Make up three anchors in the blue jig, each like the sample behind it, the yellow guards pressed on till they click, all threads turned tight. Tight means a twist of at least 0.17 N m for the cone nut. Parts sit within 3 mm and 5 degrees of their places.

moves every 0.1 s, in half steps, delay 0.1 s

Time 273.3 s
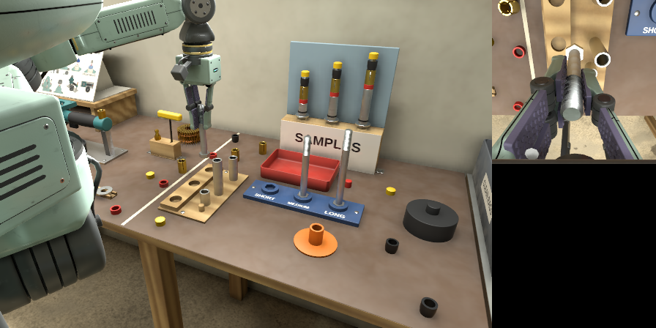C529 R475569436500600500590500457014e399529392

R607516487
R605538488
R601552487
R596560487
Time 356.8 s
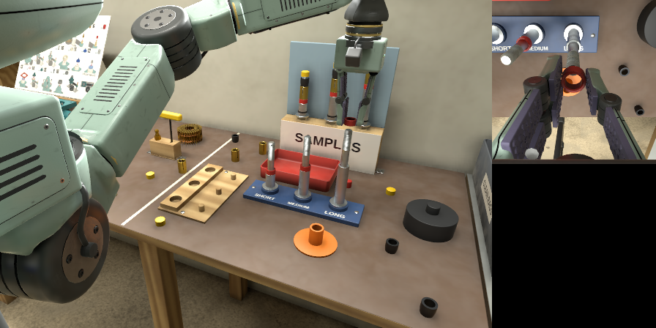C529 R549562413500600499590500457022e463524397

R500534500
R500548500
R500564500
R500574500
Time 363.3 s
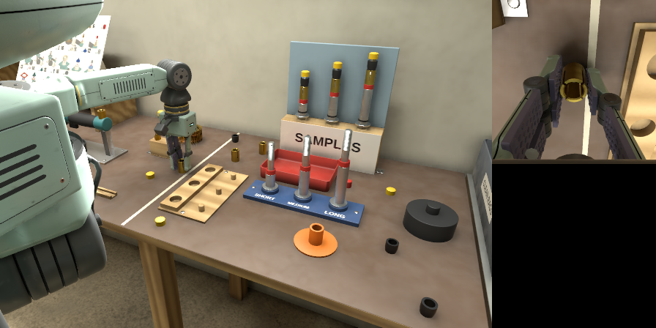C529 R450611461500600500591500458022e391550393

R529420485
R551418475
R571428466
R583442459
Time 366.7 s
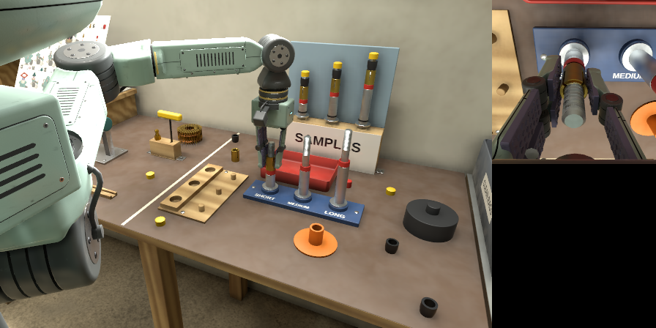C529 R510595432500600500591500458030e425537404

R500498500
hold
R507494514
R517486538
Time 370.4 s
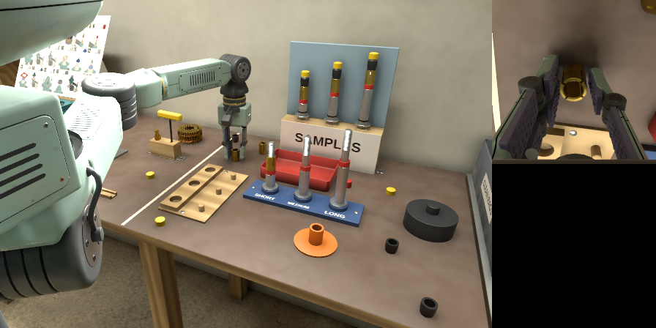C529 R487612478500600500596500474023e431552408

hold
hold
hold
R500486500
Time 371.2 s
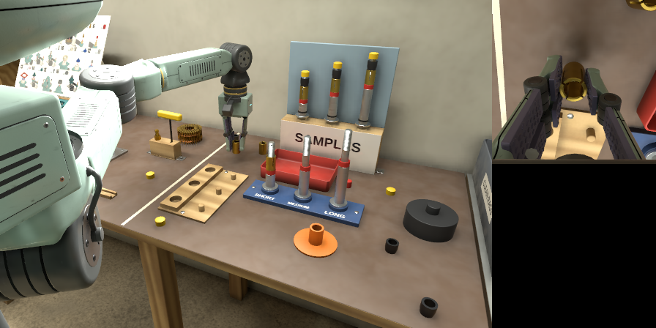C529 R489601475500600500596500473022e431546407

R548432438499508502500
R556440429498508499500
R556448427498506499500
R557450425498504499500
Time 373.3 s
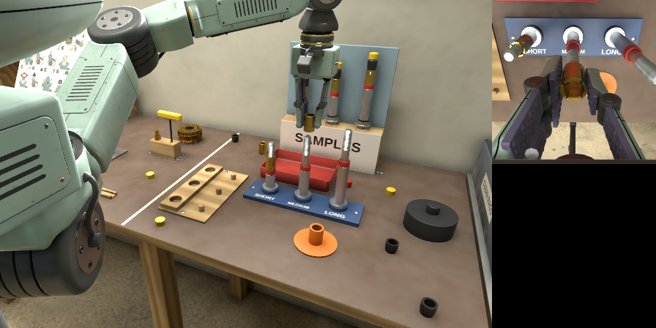C529 R530567422500600500591500458022e444525401

R500548500
R500564500
R500574500
R500566500
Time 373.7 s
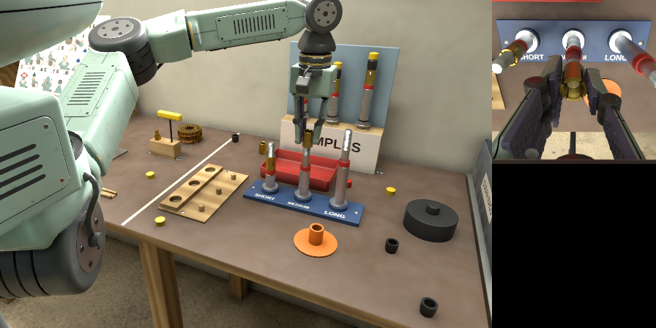C529 R530579422500600500591500458022e442531403

R500546500
R498522499
hold
R500502500
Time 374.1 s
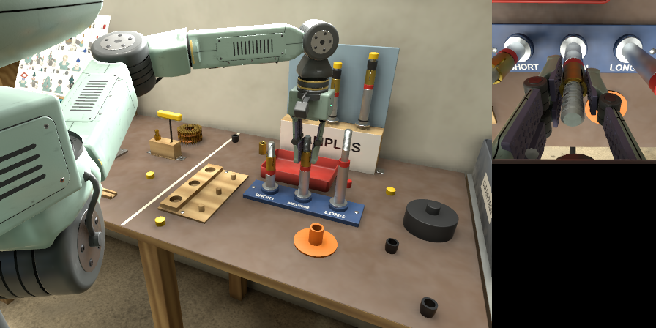C529 R530587422500600500591500458022e441533404

hold
R500502500499500502520
hold
R500502500
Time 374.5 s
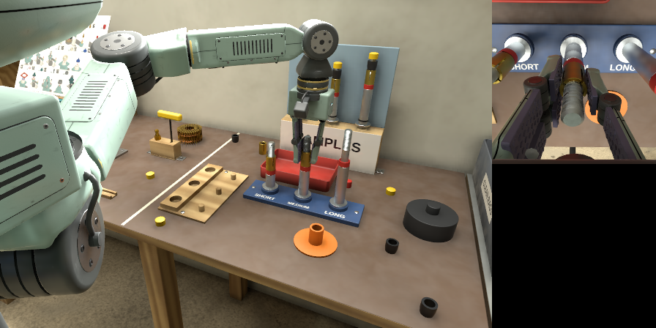C529 R530587422500600500591500458026e442533404

hold
hold
hold
R498498496
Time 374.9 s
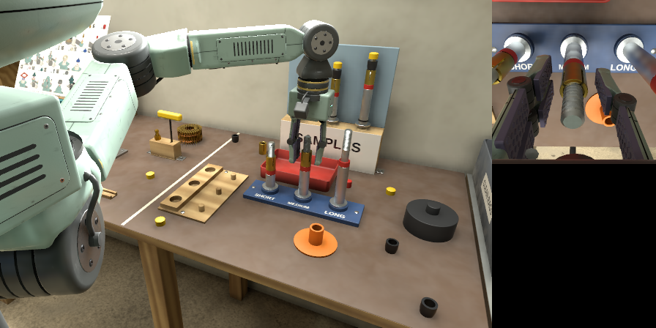C529 R530587422500600500591500458042e442534404

R487490473
R479480445500496500500
R493482423500474500500
R519490414500448500500e511490496
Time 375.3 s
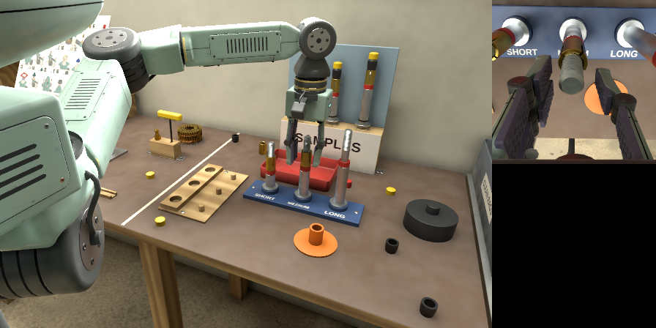C529 R527584413500600500593500464042e438530403

R555506415500424500500e549496498
R580516423500412500500e578512501
R588522426500402500500e590510496
R585524420500396500500e590500488
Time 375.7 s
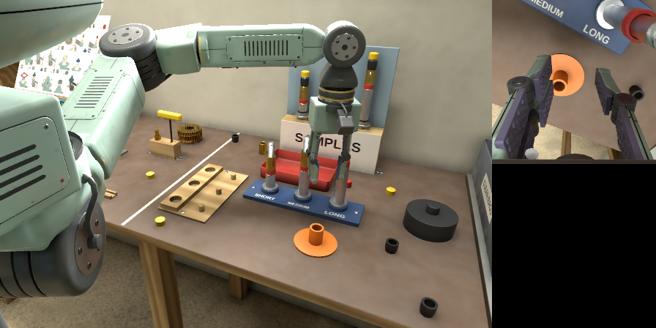C529 R541587396500600500598500522042e451531403

R579524415500394500500e587504485
R573520412500394500500e583512484
R566522409501396498500e575504478
R560522404501392498500e572504475
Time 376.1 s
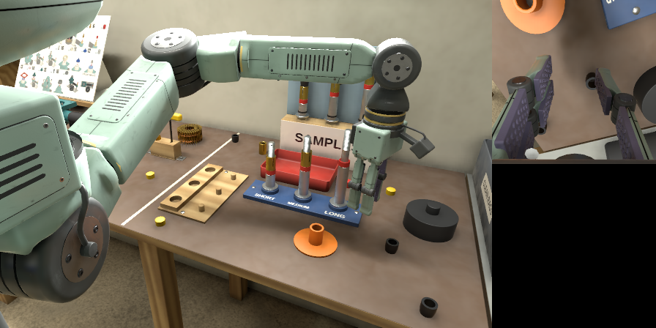C529 R556592379499600500558501582042e469532399

R549522397501392498500e569508475
R543522395501392498500e567504471
R538526392501398498500
R532528393500402500500e563510467
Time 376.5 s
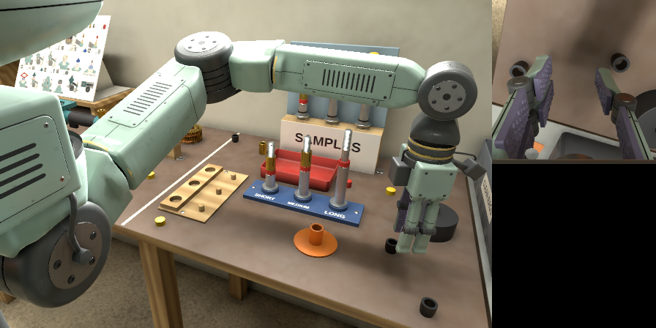C529 R566596357499600501487499599042e483532392

R522532411498416499500e552522476
R514536438498434499500
R506522471500462500500
R502508489
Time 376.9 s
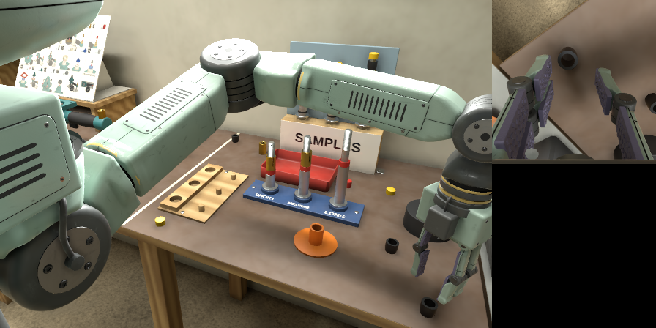C529 R569602343499600500444500583042e491535388

hold
hold
R500526497500500497500
R500550494
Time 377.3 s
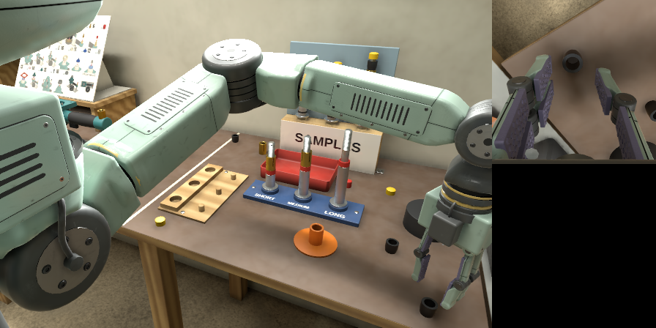C529 R569604343500600500443500582042e491535388

R498560496
R500546497
R498526499
R500510500
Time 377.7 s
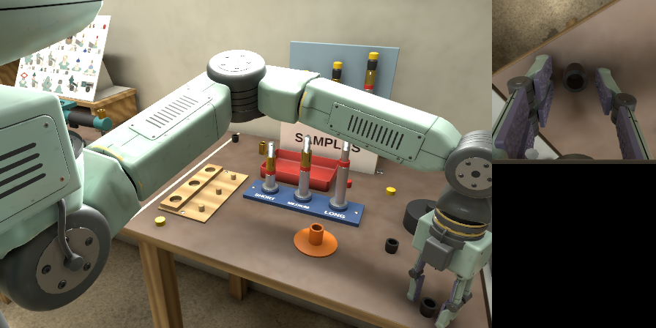C529 R569613342500600500443500582042e492539389

hold
hold
R500500500500500500460
R500500500500500500460
R500500500500500500460
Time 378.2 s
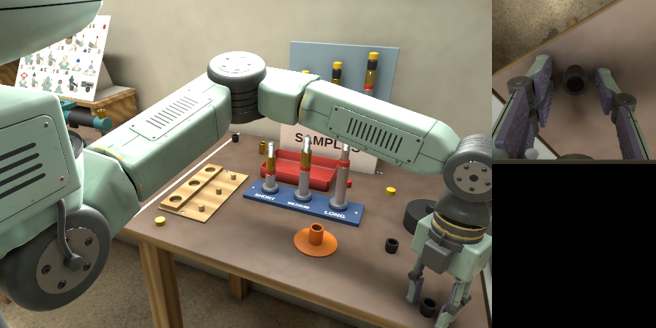C529 R569614343500600500443500582038e492540389

R500500500500500500462
hold
hold
hold
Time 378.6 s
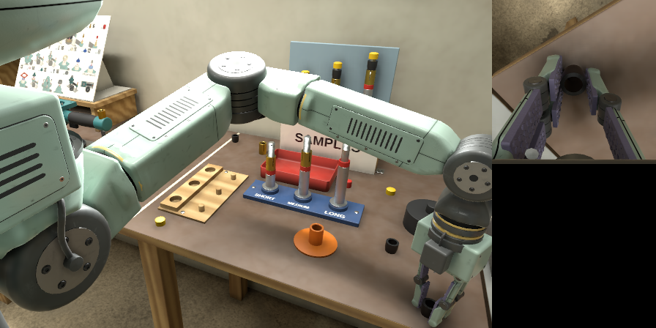C529 R569614343500600500443500582022e492540389

hold
R499482502
R496452505
R489426519500486500500
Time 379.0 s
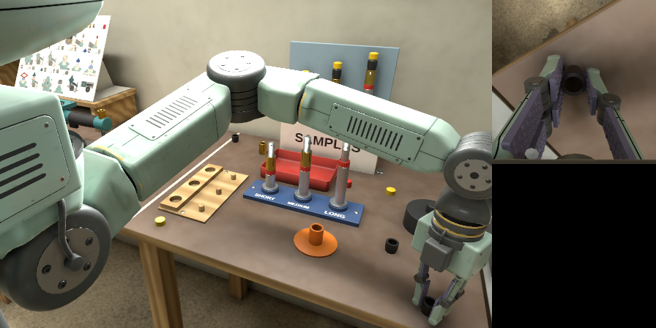C529 R569610343500600500443500582021e491538389

R476420537500458500500e458458512
R462430559499438502500e444482528
R451442574499430502500e430488535
R442452585500430503500e425500538
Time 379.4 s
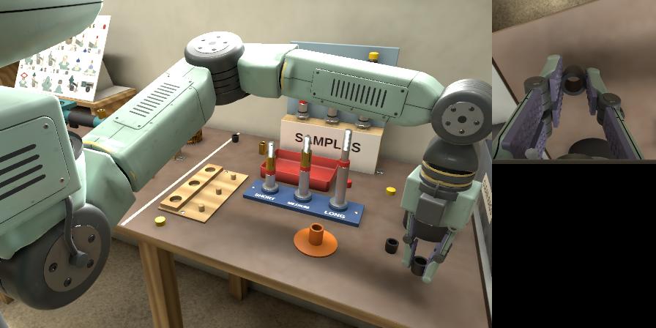C529 R561595354501600499417501555021e480532394

R441458589502436501500e422504535
R437462594502434501500e419496530
R438464597500430500500
R439462595500428500500
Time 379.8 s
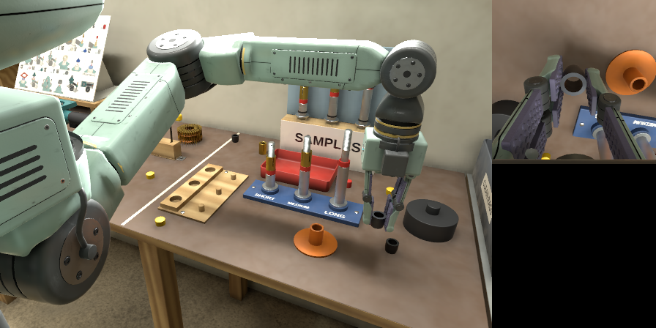C529 R549587372501600500401501511021e463531400

R439464592500428503500e423490513
R439464592500428503500e431504512
R439464595500426503500e430498508
R439464595500426500500
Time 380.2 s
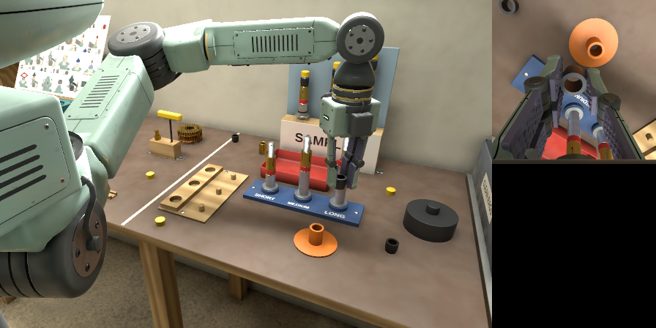C529 R538580389500600500406500466021e451530402

R440464591502428501500
R437470594502428501500
R438476597502426501500
R436486595500426500500
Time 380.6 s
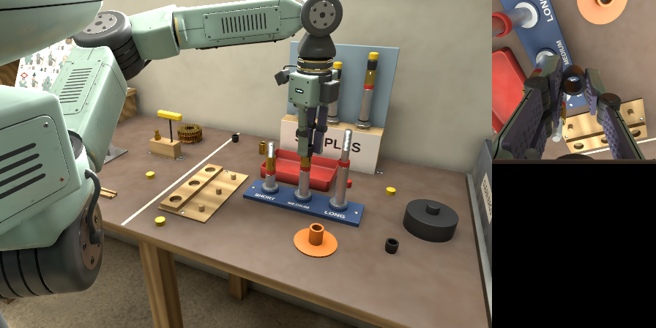C529 R524573411500600500440500420021e435524401

R436498595500424500500
R444508586502434501500
R454512571502446501500e477504499
R471510546502464501500
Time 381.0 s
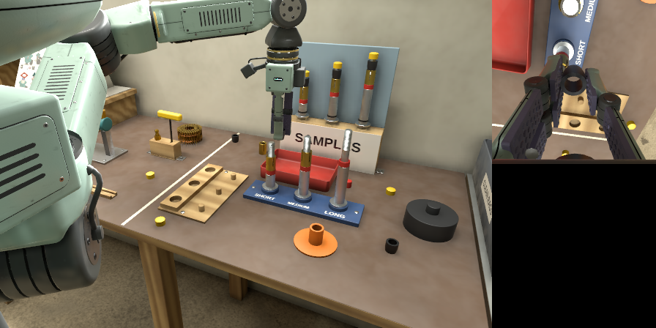C529 R512574429500600499484499401021e428524399

R486506519
R496502505500496500500
hold
R501500498500500500500
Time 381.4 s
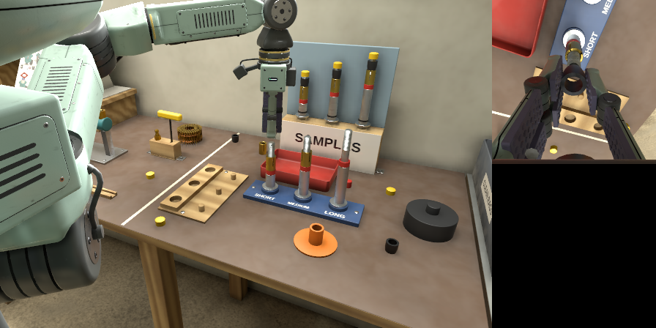C529 R510574432500600499492500400021e426524399

hold
hold
hold
R500512500
R501526498
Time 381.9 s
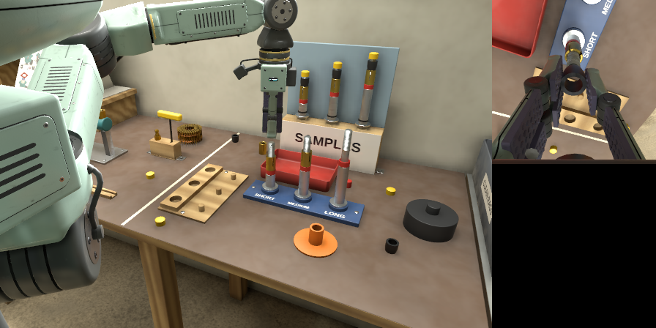C529 R510575431500600500492500400021e427524399

R501536498
R501536498
R500536500
R500532500
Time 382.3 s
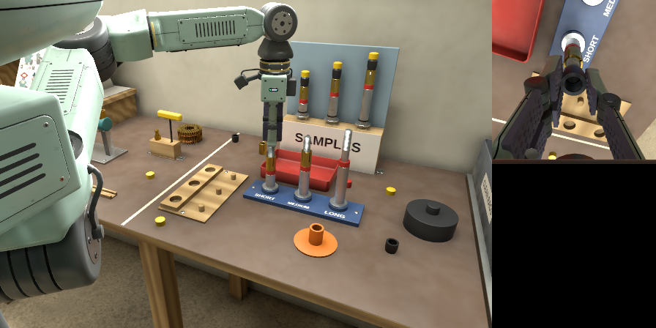C529 R510581431500600500492500400021e426527401

R500520500
hold
hold
R500502500500508500500
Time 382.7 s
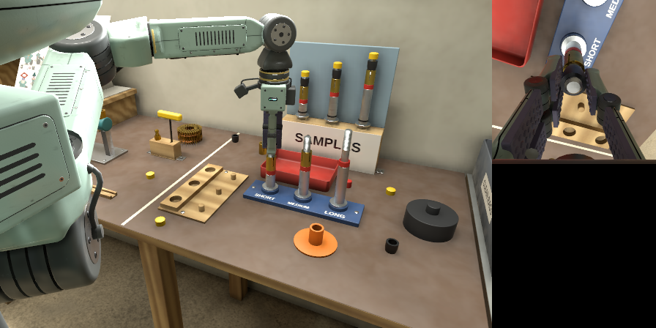C529 R510585431500600500492500400021e425528401

R500502500500524500500
R500502500500562500500
R500502500500600500500
R500502500500622500500
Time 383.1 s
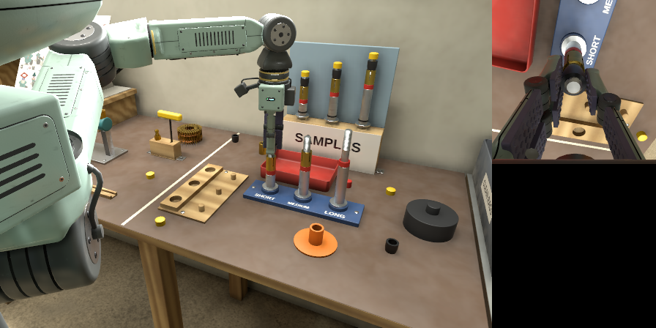C529 R510585431500600500464500407021e425530402

R500504500500628500500
R500504500500628500500e502536513
R502504501500628500500
R502504501500628500500
